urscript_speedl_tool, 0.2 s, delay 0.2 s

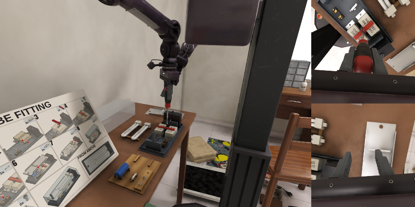R 51 302 984, -41 91 7, 15 0 99, 46. L 62 251 777, 0 100 0, -32 0 95, 29. Base. Camera 454, 1 35 94, 100 -2 0

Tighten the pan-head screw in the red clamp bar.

speedl(in_tool([0.000, 0.000, 0.000, 0.00, 0.00, 0.00]), a=5) # right
rq_move(149) # right
speedl(in_tool([0.000, -0.003, 0.000, 0.03, -0.01, 1.97]), a=5) # left
rq_move(209) # left
set_base([0.000, 0.000, 0.00])
